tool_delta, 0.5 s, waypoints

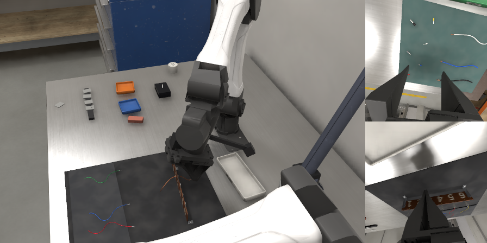R 35 661 635, -31 95 -7, 21 -1 -98, 1. L -22 592 198, 7 100 5, 28 3 -96, 75. Camera 697, 0 61 79, 100 0 0

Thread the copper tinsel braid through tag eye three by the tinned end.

R510500510500503500499 L500500500
